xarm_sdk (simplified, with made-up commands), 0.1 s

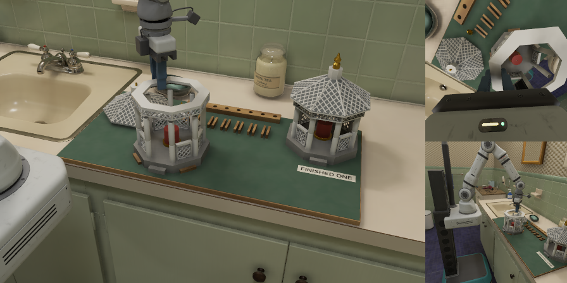R 470 -147 968, 0 0 -100, -67 -74 0, 22. Base. Camera -342 -560 1413, 78 27 -56, 34 -94 2
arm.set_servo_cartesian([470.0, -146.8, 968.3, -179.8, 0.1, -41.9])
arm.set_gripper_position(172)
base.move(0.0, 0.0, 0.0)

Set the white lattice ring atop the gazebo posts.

arm.set_servo_cartesian([469.0, -144.8, 961.0, -179.9, 0.1, -41.9])
arm.set_gripper_position(126)
base.move(0.1, 0.0, 0.0)
